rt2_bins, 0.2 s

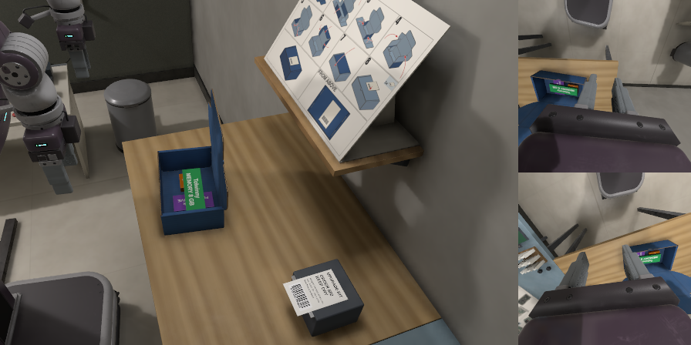R 322 -190 308, 1 0 -100, 0 100 0, 62. L 314 188 302, 0 0 -100, -1 100 0, 30. Base. Camera 533 -781 846, 18 70 -69, 98 -20 5

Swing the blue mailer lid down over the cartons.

0 127 128 117 128 128 128 86 127 128 117 128 128 128 174 128 128 128
